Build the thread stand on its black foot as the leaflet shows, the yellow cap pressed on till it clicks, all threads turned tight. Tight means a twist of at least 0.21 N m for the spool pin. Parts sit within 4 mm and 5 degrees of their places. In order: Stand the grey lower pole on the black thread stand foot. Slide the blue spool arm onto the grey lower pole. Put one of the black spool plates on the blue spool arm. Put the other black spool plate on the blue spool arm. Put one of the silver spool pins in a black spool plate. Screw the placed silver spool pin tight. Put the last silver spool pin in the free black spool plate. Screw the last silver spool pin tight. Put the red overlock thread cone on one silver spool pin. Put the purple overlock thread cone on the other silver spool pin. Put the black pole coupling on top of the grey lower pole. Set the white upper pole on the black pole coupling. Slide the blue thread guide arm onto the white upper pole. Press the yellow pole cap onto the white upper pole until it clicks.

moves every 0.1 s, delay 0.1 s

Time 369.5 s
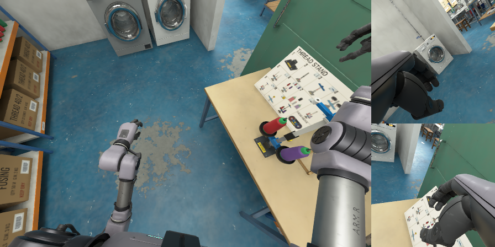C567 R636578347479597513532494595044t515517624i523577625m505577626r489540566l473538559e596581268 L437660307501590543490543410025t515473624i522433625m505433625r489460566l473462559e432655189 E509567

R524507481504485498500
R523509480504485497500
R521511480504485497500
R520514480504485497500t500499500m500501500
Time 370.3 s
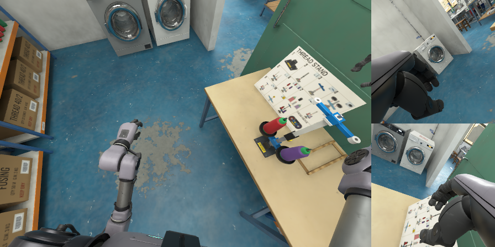C567 R654589329483597516486482597047t515516624i523577625m505578626r489540566l473538559e614584252 L437660307501590543490543410025t515473624i522433625m505433625r489460566l473462559e432655189 E509567

R509525481504488494500
R507526482503490494500
R505529482503491494500
R503531483503491494500
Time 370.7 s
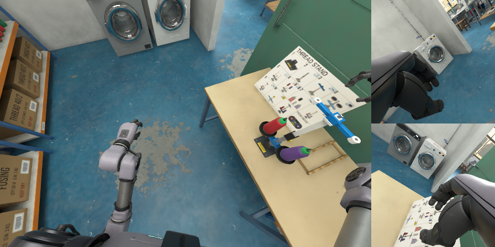C567 R657600321490598519467479592047t515516624i523578625m505578626r489540566l473538559e620592242 L437660307501590543490543410025t515473624i522433625m505433625r489460566l473462559e432655189 E509567

R502533484502491493500
R501535484501492493500
R500534486501493493500
R499533487502494494500t500499500
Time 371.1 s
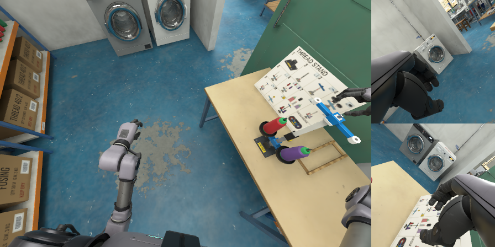C567 R658615314498598521454481586047t515516624i523578625m505578626r489540566l473538559e624601230 L437660307501590543490543410025t515473624i522433625m505433625r489460566l473462559e432655189 E509567

R498536487501494493500
R497541487500494492500
R497540488501495493500
R497537489501496494500
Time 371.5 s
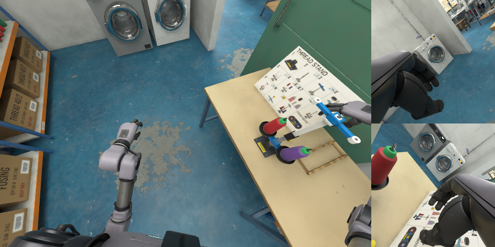C567 R658632309507597522444486582048t515515624i523578625m505578626r489540566l473538559e625607217 L437660307501590543490543410025t515473624i522433625m505433625r489460566l473462559e432655189 E509567

R496540489500496493500
R494547489499496492500i500501500m500501499
R493553488499496491500
R493556488499496491500m500501500
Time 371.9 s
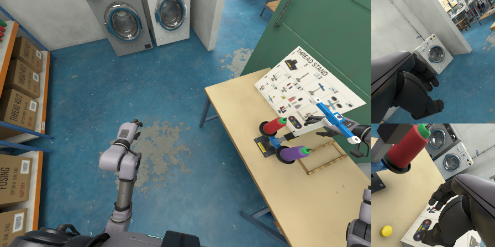C567 R656651304517596522438493578048t515515624i523579625m505578625r489540566l473538559e625612207 L437660307501590543490543410025t515473624i522433625m505433625r489460566l473462559e432655189 E509567

R495553490500496492500
R497546494500497494500t500499500
R499535499
R501523502
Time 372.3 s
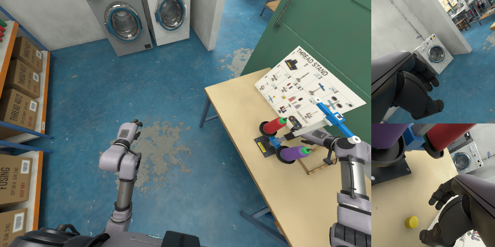C567 R654673300525594523434500575049t515515624i523579625m505579625r489540566l473538559e620621203 L437660307501590543490543410025t515473624i522433625m505433625r489460566l473462559e432655189 E509567

R502512502
R501505500
hold
R500500500
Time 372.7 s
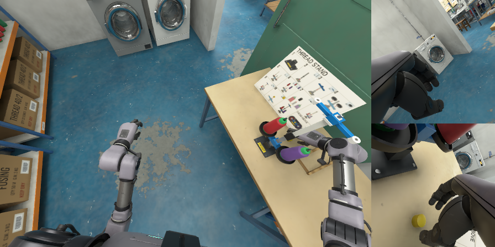C567 R655678300525594523434500575050t515514624i523579625m505579625r489540566l473538559e618624206 L437660307501590543490543410025t515473624i522433625m505433625r489460566l473462559e432655189 E509567

hold
hold
R501507501499501500500
R501514501t500502500i500498500m500498500
R501514502500501499500t501504500
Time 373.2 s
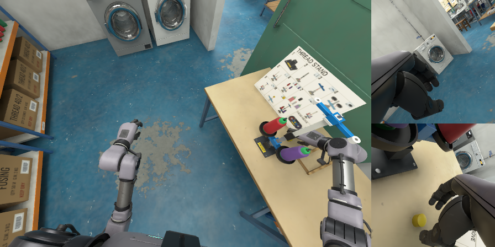C567 R655679301526594522434500575050t515514624i523579625m505579625r489540566l473538559e617625206 L437661307501590543490543410025t515473624i522433625m505433625r489460566l473462559e432655189 E509567

R501512501t501511499i500495500m500495499r500500498l500500498
R502511501t500502500i500498500m500497500r500500501l500500501
R502509501t500505500i500497500m500497500r500500501l500500501
R500506501t500497500i500499500m500500501l500500501
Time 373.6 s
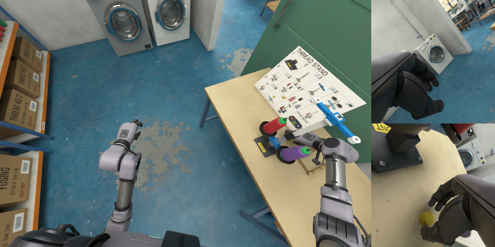C567 R656684301526594522435501576038t515522624i523575625m505575625r489540565l473538559e615627209 L437660307501590543490543410025t515473624i522433625m505433625r489460566l473462559e432655189 E509567

Rt500498500
Ri500501500m500501500
Rt500501500i500499500m500497499
Rt500505500i500495500m500494499
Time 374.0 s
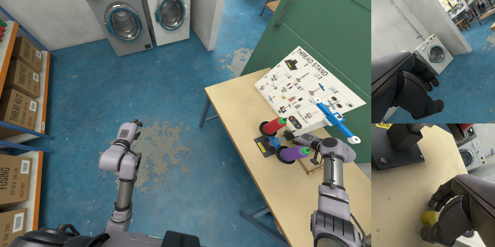C567 R656686302527594522435501576040t515519624i523574625m505575626r489540566l473538560e614628210 L437660307501590543490543410025t515473624i522433625m505433625r489460566l473462559e432655189 E509567

Rt500508500i499491500m500491500
Rt500510500i499489500m500490500
Rt500510500i499489500m500489500
Rt500508500i500495500m500495500
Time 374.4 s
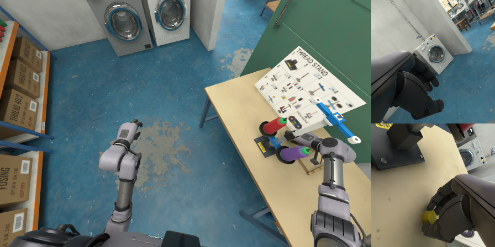C567 R656686301527594522435501576021t515528624i522565626m505564625r489540566l473538560e614628210 L437660307501590543490543410025t515473624i522433625m505433625r489460566l473462559e432655189 E509567

Rt500504499i500497499m500498499
Rt502516494i499492497m500493496r500500497l500500498
Rt503527489i499487495m500487493
Ri499487495r500500497l500500497
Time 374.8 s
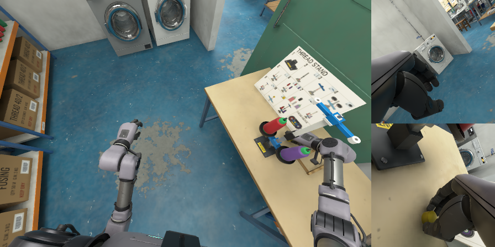C567 R656686301527594522435501576018t515529624i522563625m505563625r489540565l473538559e614628210 L437660307501590543490543410025t515473624i522433625m505433625r489460566l473462559e432655189 E509567

Rt502519494i499490497m500490496r500500497
Rr500500497l500500498
Rr500500497l500500498
Rr500501497l500500498
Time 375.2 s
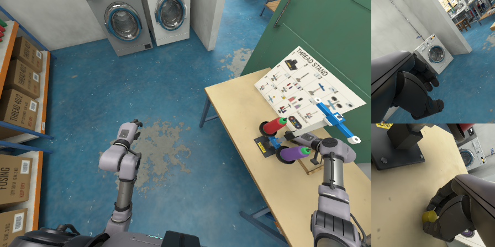C567 R656686301527594522435501576018t515530624i522563625m505563625r489540561l473538556e614628210 L437660307501590543490543410025t515473624i522433625m505433625r489460566l473462559e432655189 E509567

hold
Rr500501497l500501498
hold
hold
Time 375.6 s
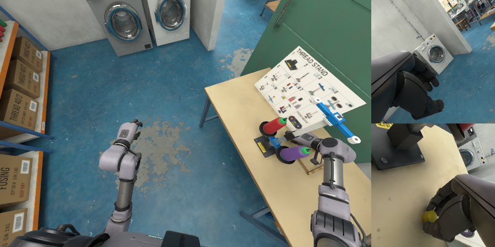C567 R656686301527594522435501576018t515530624i522563625m505563625r488541557l473538553e614628210 L437660307501590543490543410025t515473624i522433625m505433625r489460566l473462559e432655189 E509567

R501501499r500501499l500501498
hold
Rt502521493i499489496r500501500
Rt502524491i499487495m500488494r500501500l500501499
Rt503527490i499486495m500486494
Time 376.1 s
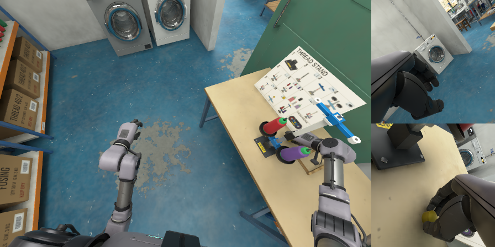C567 R656686301526594522435500576018t515530624i522563625m505563625r488543556l472539551e614628210 L437660307501590543490543410025t515473624i522433625m505433625r489460566l473462559e432655189 E509567

Rt502522492i499488496m500489495 E494498
E475492
E447483
E415473
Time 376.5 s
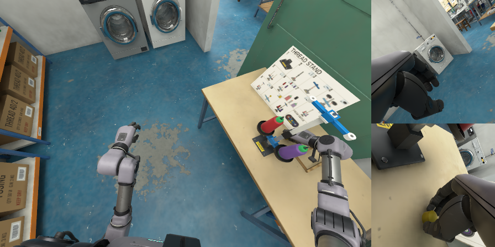C565 R652686310525594524431501572018t515530624i522562625m505563625r488543556l472540550e615628216 L433661303499590543495543410025t515473624i522433625m505433625r489460566l473462559e435655185 E506566

E387464
E365457
E350453
E345451
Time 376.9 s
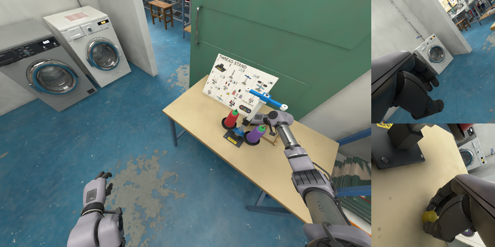C556 R597689372511594533405501530018t515530624i522562625m505563625r488543556l472540550e610631272 L408663262478590537539543418025t515473624i522433625m505433625r489460566l473462559e466658159 E477556

E347452
E361456
E382463
E411472
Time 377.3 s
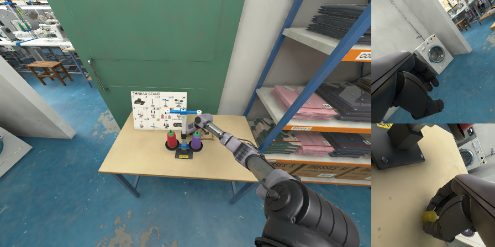C545 R492693402489594533406501466018t515530624i522562625m505563625r488543556l472540550e563634330 L409667199460590516580543459025t515473624i522433625m505433625r489460566l473462559e518662152 E440545

E444482
hold
hold
hold
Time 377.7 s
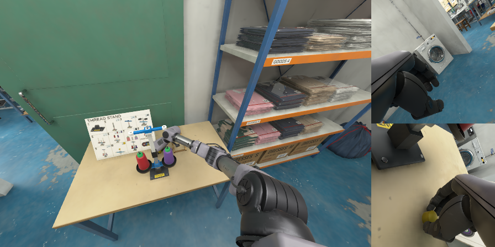C540 R450694394481594529418501443018t515530624i522562625m505563625r488543556l472540550e536636342 L420669177457590506588543480025t515473624i522433625m505433625r489460566l473462559e536663159 E425540

hold
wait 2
R500488500
R500475499499499500500t503519494i499490497m500490496
R499467499499497500500
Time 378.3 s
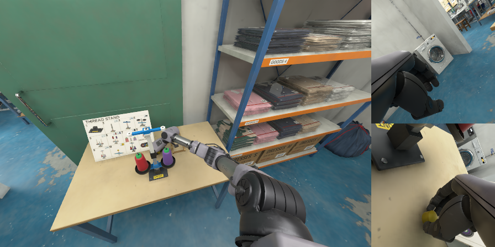C540 R449692394481594529418501443018t515530624i522562625m505563625r488543556l472540550e536635343 L420669176457590505588543481025t515473624i522433625m505433625r489460566l473462559e537663159 E425540

R499465498498496501500t503521493
R498462497497495501500t502519494
R499462496497494500500t502522492i499488496m500489495
R498464496498494501500t502525490i499486495m500488494
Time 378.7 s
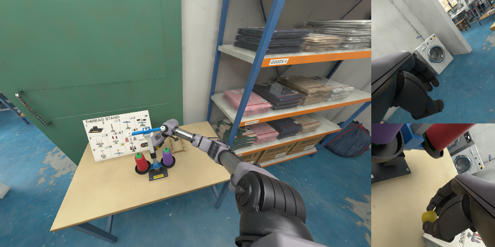C540 R448677392479594525421498438018t516530624i522563625m505563625r488543556l472540550e540629348 L420669176457590506588543481025t515473624i522433625m505433625r489460566l473462559e537663159 E425540

R498466495497495501500t503528489i499485495m500486494
R497466494497495501500t502525491i499487495m500488495
R497466494498495501500t502520493i499489496m500489496
R497465493498495501500t502519494m500490496
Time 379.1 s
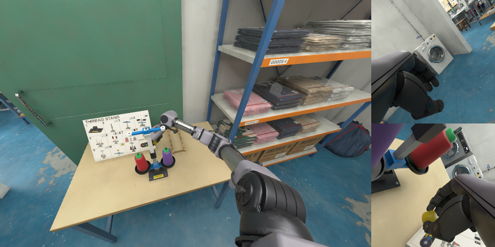C540 R447661390476595520427495432017t515530624i522563625m505563625r488543556l472540550e540622353 L420669176457590505588543481025t515473624i522433625m505433625r489460566l473462559e537663159 E425540

R497465493497496501500i499490497
R497466492497496501500
R497466492498496501500
R497468492498497501500t502521493i499489496m500489495
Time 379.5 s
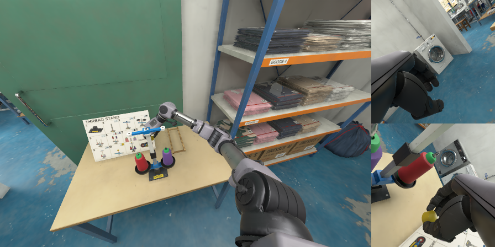C540 R446646387473595515431492428018t515530624i522563625m505563625r488543556l472540550e539616355 L420669176457590505588543481025t515473624i522433625m505433625r489460566l473462559e537663159 E425540

R497468492498497501500t502519494m500490496
R498469492499497501500
R498470492499497501500i499490497
R498468491498497501500
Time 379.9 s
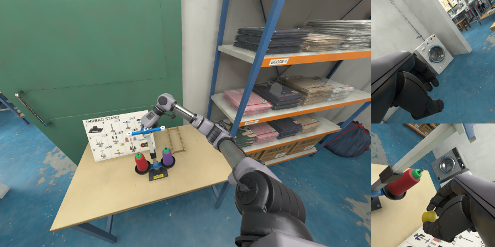C540 R445632383471595512435490425018t515530624i522562625m505563625r488543556l472540550e538612357 L420669176457590505588543481025t515473624i522433625m505433625r489460566l473462559e537663159 E425540

R498469491498498501500
R498470491499498501500t502521493i499489497
R499470490t502519494i499490497
R500471489500498501500
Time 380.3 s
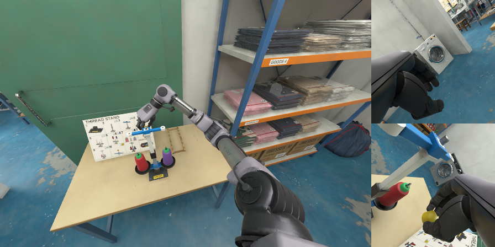C540 R444618379469595509438487423018t515530624i522563625m505563625r488543556l472540550e534608358 L420669176457590505588543481025t515473624i522433625m505433625r489460566l473462559e537663159 E425540

R501471490500498501500
R502471490500498501500
R503472489
R504473488501498500500
